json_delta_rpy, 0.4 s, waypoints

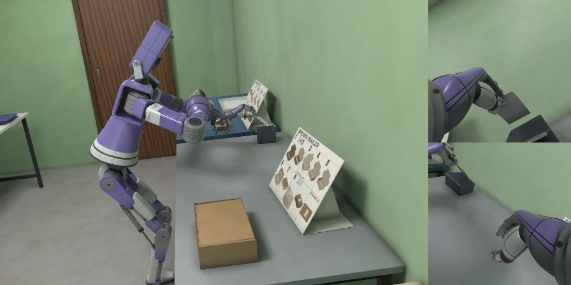R 450 -65 188, 0 0 -100, 100 0 0, 39, tips 15 20 124, 21 73 126, 4 74 125, -12 74 122. L 683 256 166, 88 -16 -44, -43 8 -90, 0, tips 15 -43 124, 22 -53 125, 4 -54 125, -12 -48 121. Base. Camera 275 -1936 779, 7 94 -33, 99 -10 -9

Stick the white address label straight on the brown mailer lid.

{"right": {"position": {"x": 0.1, "y": 0.0, "z": -0.1}, "thumb": {"thumb_x": 0.0, "thumb_y": 0.5, "thumb_z": 0.0}, "index": {"index_x": 0.0, "index_y": -0.1, "index_z": 0.0}, "middle": {"middle_x": 0.0, "middle_y": 0.1, "middle_z": 0.0}, "ring": {"ring_x": 0.0, "ring_y": -0.5, "ring_z": 0.1}}, "left": {"position": {"x": 0.8, "y": -0.7, "z": 3.0}, "rotation": {"roll": 0.0, "pitch": -0.1, "yaw": 0.0}, "thumb": {"thumb_x": 1.4, "thumb_y": -12.3, "thumb_z": -4.6}, "index": {"index_x": -1.0, "index_y": 9.0, "index_z": -3.7}, "middle": {"middle_x": 0.3, "middle_y": 4.0, "middle_z": -2.0}, "ring": {"ring_x": 0.0, "ring_y": 0.1, "ring_z": 0.0}}}
